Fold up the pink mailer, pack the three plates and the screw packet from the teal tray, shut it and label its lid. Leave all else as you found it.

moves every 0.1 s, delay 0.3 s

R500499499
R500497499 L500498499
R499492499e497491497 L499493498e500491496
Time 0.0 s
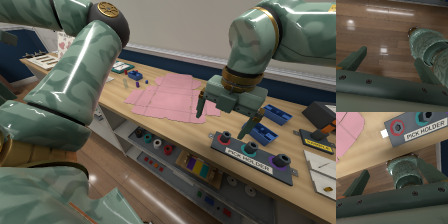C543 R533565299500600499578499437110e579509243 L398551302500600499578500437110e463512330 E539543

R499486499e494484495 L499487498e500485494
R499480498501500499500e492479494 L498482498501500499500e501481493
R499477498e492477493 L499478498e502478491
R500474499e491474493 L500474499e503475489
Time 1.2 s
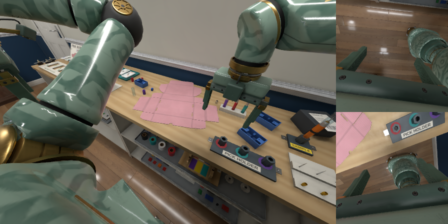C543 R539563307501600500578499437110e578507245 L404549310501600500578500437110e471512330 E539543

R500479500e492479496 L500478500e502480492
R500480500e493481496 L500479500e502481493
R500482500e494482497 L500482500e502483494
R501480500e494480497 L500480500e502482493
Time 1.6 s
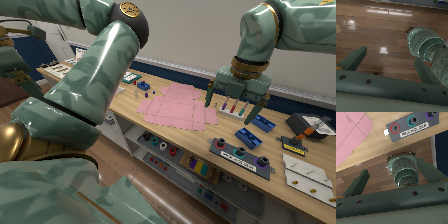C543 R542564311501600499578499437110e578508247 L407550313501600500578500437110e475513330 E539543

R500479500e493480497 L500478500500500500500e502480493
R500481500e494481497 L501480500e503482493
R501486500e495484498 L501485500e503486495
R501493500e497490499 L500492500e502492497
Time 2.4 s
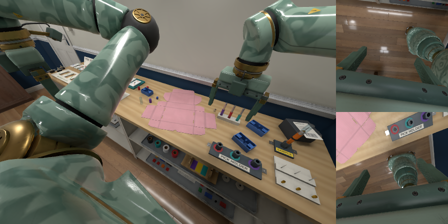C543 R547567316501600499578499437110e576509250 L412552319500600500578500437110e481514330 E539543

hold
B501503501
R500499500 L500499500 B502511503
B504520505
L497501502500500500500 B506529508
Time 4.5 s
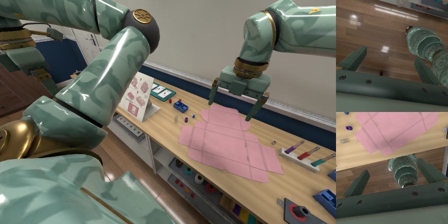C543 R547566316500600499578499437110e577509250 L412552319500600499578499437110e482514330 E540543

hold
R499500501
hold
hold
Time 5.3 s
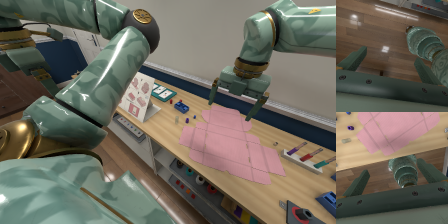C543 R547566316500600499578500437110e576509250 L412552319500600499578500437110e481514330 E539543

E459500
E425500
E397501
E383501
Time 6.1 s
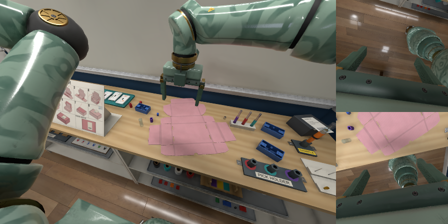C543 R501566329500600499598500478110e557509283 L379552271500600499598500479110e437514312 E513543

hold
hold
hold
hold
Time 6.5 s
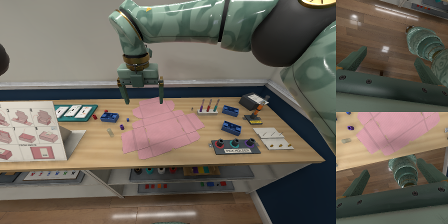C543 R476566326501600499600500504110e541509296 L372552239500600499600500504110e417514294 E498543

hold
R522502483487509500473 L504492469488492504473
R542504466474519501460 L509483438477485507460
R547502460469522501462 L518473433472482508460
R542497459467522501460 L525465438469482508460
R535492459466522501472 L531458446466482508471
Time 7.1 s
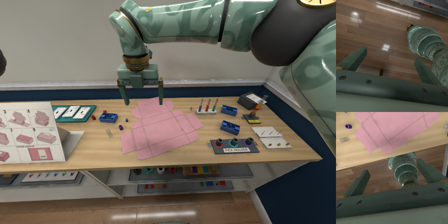C543 R479567323501600492600499499093e545509297 L373551233498600492600502509096e415517293 E498543

R530487460466521501470 L536452456465483509470
R524482464467521502500 L542449469465483508500
R518478469467522502500 L546446481464483508500
R511474476467522502500e539522492 L548446495464483507500
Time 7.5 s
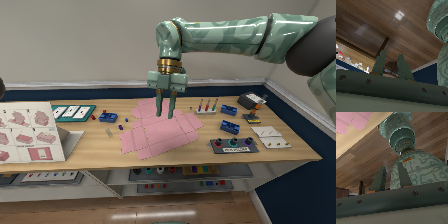C543 R497566306489585449594493467027e568516301 L383536207494585448593524529027e403530292 E498543

R506472483467522502500e536522490 L550447506464483507500
R501471492468523502500e532521489 L549451517464483507500
R497470501468524502500e529519488 L550454528464483507500
R493471511468524502500e523515489 L550460538465483507500
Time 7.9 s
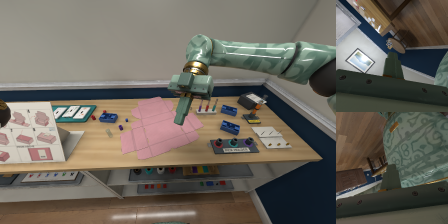C543 R504557293465553422580473446000e587527299 L402513199504547412580551531000e394546288 E498543

R490473521469524501500e519513490 L548466545465483507500
R489476531469525500500e514509492 L545473552466483508500
R488480539469525500500 L543480557467484508500
R489483546470525499500 L540487561468484508500
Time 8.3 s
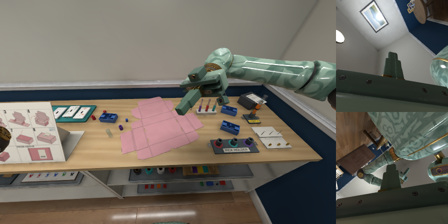C543 R503544293436514424560447440000e599535294 L424493210524499403567572515000e387560280 E498543

R490487552470524499500 L537494564468484508500e481511470
R492493556469524499500 L533502566468485509500
R495499560469524498500e500502500 L530508567469486509500
R499504563469524498500e500501500 L527514568469486509500
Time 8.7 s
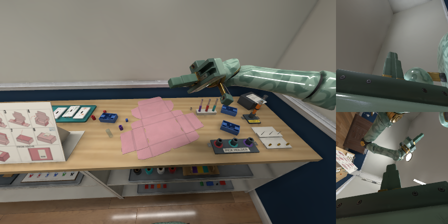C543 R498535310413486453538421452000e604538291 L442484235547458422557581491000e380569269 E498543

R501509564468524499500e499502501 L524520568469486509500
R504515563468523500500e496504503 L520527567470487508500
R507520562468523500500 L517532567470487508500
R511525559467523500500 L513537564470488508500
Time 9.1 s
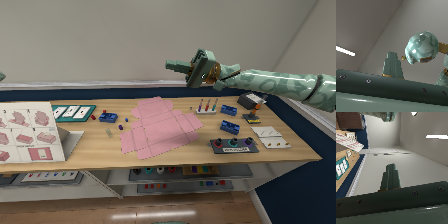C543 R496534336403477494524404483000e604539291 L455488264566437459552578464000e374572259 E498543

R513530556467522500500 L510542561470488508500
R515535551468522501500 L507546558470488508500
R517539547468523501500 L504550556470489508500
R519543540467522501500 L502554553470489507500
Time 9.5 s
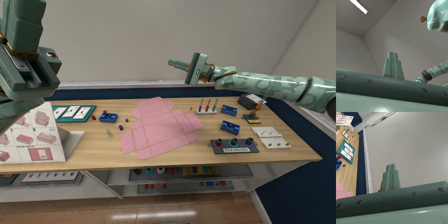C543 R498542363408485536524406524000e602541293 L463502293577437502552562441000e372573253 E498543

R521546534468522501500 L499556549470488506500
R521550527468523501500 L497560545470488506500
R522552521468523501500 L495562542470489506500
R521552513468523501500 L492564538470488505500
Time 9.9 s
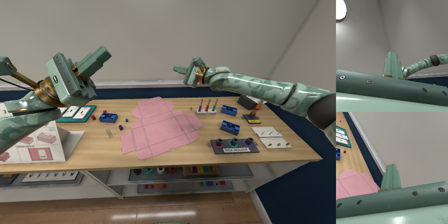C543 R505559383425510565539426556000e598549295 L465523317580454539558539428000e370572250 E498543

R520554504468522500500 L490567534469487505500
R519554496468522499500 L489569529468487504500
R517553489468522498500 L488569524468486504500
R516552480468522496500 L487570519467485504500
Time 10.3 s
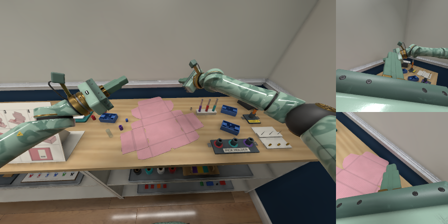C543 R514581392448544573561459568000e591557297 L463550336573484567568511428000e371574250 E498543

R515549473468521495500 L486570514466484504500
R513547464467520493500 L486569508466482505500
R511541461469517493500 L487565503466481505500
R506524474481510495500 L488560499466480506500
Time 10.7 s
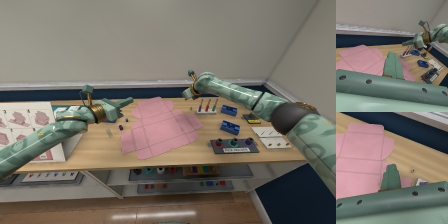C543 R522606388472577557581488557000e583559300 L457581347557524579582483446000e375578254 E498543

R502507491 L490553494467480507500
R501500498499501499500 L493542491469479509500
L497531489469478511500e530496537
R500499500e499496501 L504514490471478514500e538487544
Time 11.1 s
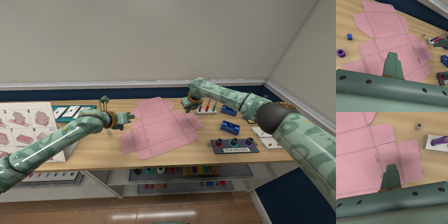C543 R526622374489596525592500538000e575560302 L451610349533566568594469484000e383583261 E498543

L509499493475480516500e543481545
L507494496486488512500
L502496498495496505500
hold
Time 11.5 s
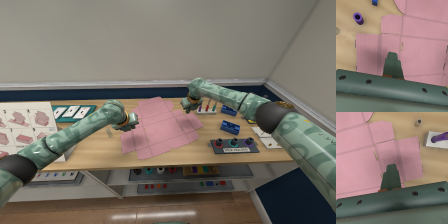C543 R526623374491597524593500537000e574559302 L450624345503593536595487527000e396582276 E498543

hold
R499516501 L499516501
R498532501 L498533502
R496539501 L497540503
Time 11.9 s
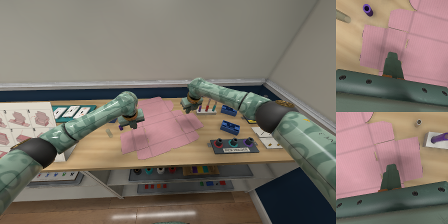C543 R526622374491597524593500537000e574559303 L452623344490597524593500538000e404578284 E498543

R497536502 L497537503
R498529501 L499531501
R499522500 L500524500
R500511499 L499512500
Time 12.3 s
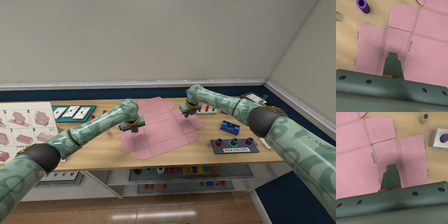C543 R525634374491597524593500537000e570565302 L451634345490597523593501538000e405583282 E498543

hold
R500500500
hold
hold
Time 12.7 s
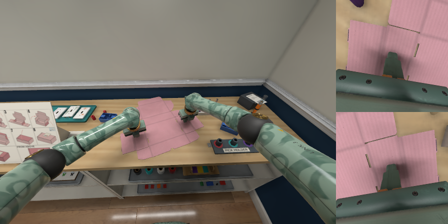C543 R524644375490597524593500537000e564570301 L451644346490597524593500538000e407587280 E498543

hold
R500500500
R500501501
R500502500 L500502500
R500503500
L500501500
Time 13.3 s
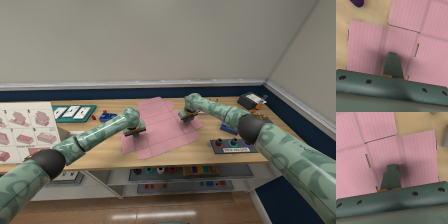C543 R524644375490596525593500537000e564570301 L451644346490597524593500537000e407587280 E498543

hold
R498503493 L497502494
R495503481500501500500 L493502484500501500500
R492503471499502500500 L489502476500502500500
R490503467499502500500 L488502473500502500500
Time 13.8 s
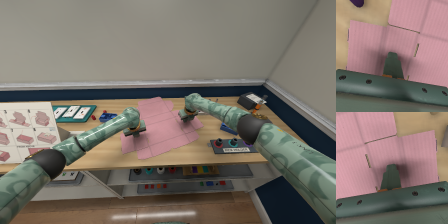C543 R525644375491596525593500537000e564570301 L451644346490597524593500538000e407587280 E498543

R490502467499502500500 L487502473499502500500
R491502467499502500500 L488502473499502501500
R491503468499502500500 L488502473499502501500
R491503467499502500500 L488502473499502500500
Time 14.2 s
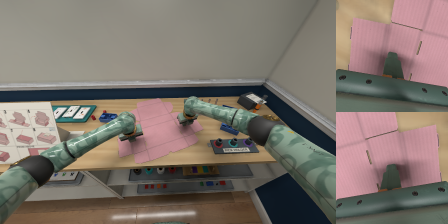C543 R522644365491596525594499535000e573571299 L447644338491596525593500535000e400588275 E498543

R492503474 L490502479
R496503486 L495502489
hold
hold
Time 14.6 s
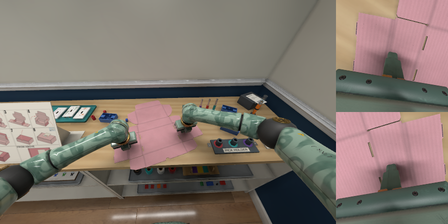C543 R518644352492596526595499532000e580571297 L443644327491596526595500532000e391588267 E498543

R499495507499499500500
R498489516499498500500
R497490525
R497496529
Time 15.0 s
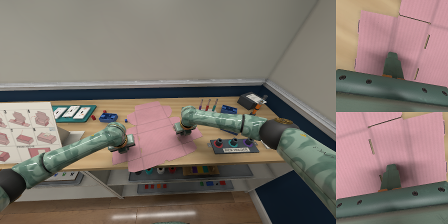C543 R517644349492596525595499532000e581572297 L441644324491596525595500532000e390588266 E498543

R498500530
R499502527
R499507518
R500510509
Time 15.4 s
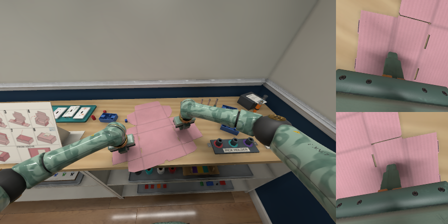C543 R516641359492597524594500534000e574570299 L441644324491596525595500532000e390588266 E498543

R500508503
hold
hold
R500502498 L500502498499501500500
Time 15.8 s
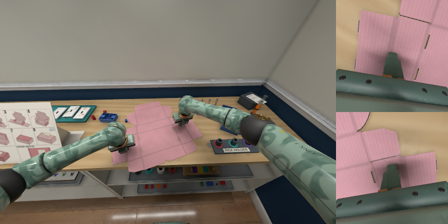C543 R516644367492597524594500534000e566571300 L441644324491596525595500532000e390588266 E498543

R502502486500502500500 L498502494499503500500
R504502472500505500500 L496502490500505500500
R506503466500506500500 L496502488500505500500
R505503465500506500500 L496502488499505501500
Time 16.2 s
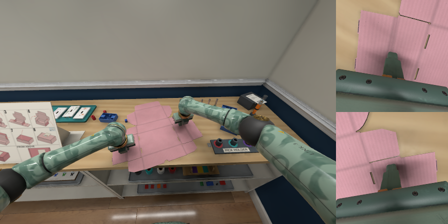C543 R516644367492597525594500534000e566571300 L441644324492596525595500532000e390588266 E498543

R505502465499505500500 L496501489499506501500
R505502465499505500500 L495501489499506500500
R506502465499506500500 L495501489499506500500
R506502464499506500500 L495501489500506500500
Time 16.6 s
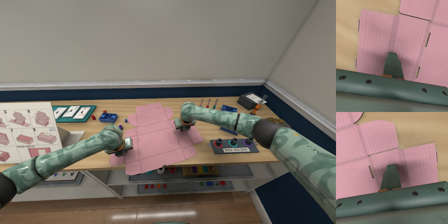C543 R518644355493596526597499526000e578572298 L440644320493596526597500525000e386587263 E498543

R506502465499506500500 L496501489500505500500
R505502465499506500500 L496502489499505500500
R505503465499505499500 L496501489499506500500
R505503465498505499500 L496501488500506500500
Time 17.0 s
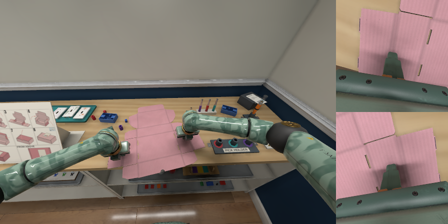C543 R520644340495596527598500518000e586573294 L438644316496596526599500516000e383585259 E498543

R506503465498506500500 L496501489500505500500
R506502467499506500500 L496501490500505500500
R504502478 L497502494
L498502497499501501500
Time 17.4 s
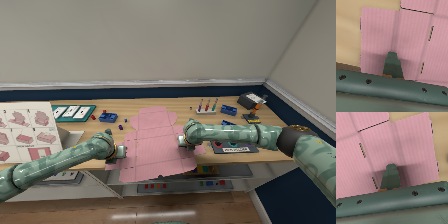C543 R522644326498596527600500510000e592574291 L437644312498596526600500507000e379584256 E498543

hold
hold
R499495509499495500500
R497489520499491500500
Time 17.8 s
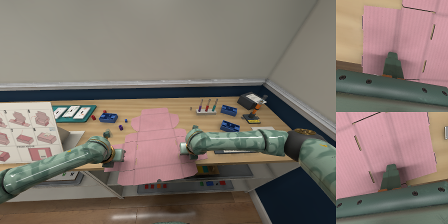C543 R524644318499596527600500504000e594575290 L436644309499596527600500503000e377583254 E498543

R494491529500494500500
R494498531
R496507522
R498511511
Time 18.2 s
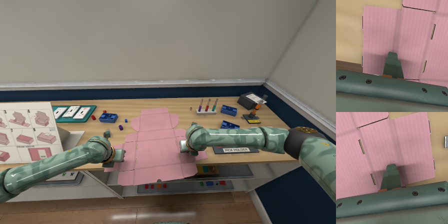C543 R523642322497597526599500511000e594573291 L436644309499596526600500503000e377583254 E498543

R500508503 L499501499500500500500
R500502498
R502502489500502500500 L499501501
R503502478500504500500 L498501503
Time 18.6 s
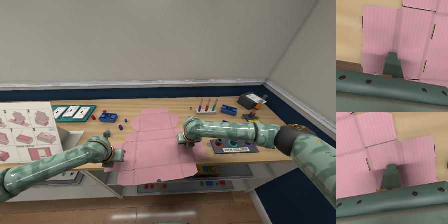C543 R521644331497597526599500513000e590574292 L436644309499597526600500503000e378583254 E498543

R504503471500506500500 L497501504
R504503473499506500500 L497501504
R503503483
R502503492499501499500
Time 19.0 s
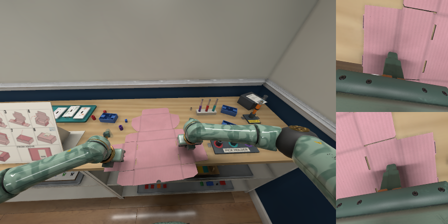C543 R522644327497596527600500510000e591574292 L435644309499597526600500502000e377582254 E498543

hold
hold
R504486509499499500500 L520491512500498500500
R507472521499499502521 L540483519501497500500
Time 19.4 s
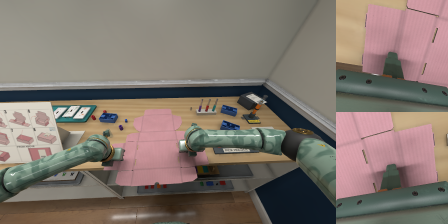C543 R523644321499596527600500505000e593575290 L435644310499597526600500502000e377582254 E498543

R504474529498500513500 L547485502505503500500
R500485528496501524527 L546493476510510499500
R498488528496501529500 L545498461512513498500
R498489530497501531520 L544499458512514499500
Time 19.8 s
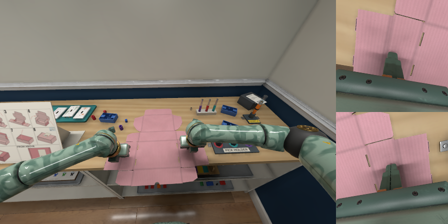C543 R524640324498596526600500505000e595571291 L441641313499597526600500504000e384585261 E498543

R498489532497501531500 L545499458512514499500
R499488533497501531521 L543501460512513498500
R499487532497502532500 L531508470508510498500e515517491
R499487532497502532520 L517516483504506499500e508509495
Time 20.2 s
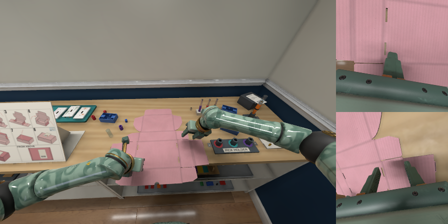C543 R524632338460590521592540503062e604572285 L463639301506591541599500487000e390594259 E498543

R499487532497502531500 L507520495e502503497
R499490529498502529506 L501519502501501500500e500500499
R496503523499501522500 L499512502
R489516515499501513500
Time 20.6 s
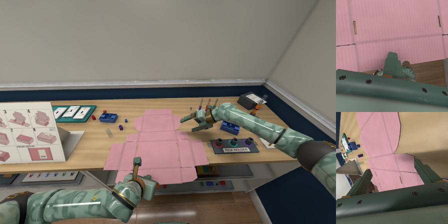C543 R523626353424563518564577498103e602579282 L477642288514585551596500472000e397602255 E498543

R475514508e465512508
R463507505500500501500e470508507
R458502504e473503508
R461502504e477500507 L500499500
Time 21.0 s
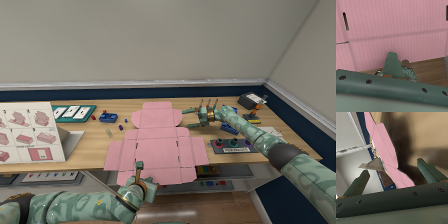C543 R521627363408535517535594494109e587587285 L477647288515585551596500471000e397602254 E498543

R475500502e485499504 L500492499
R492500500 L500485500500500500515
L501481510500499500500
L502480523501498499540
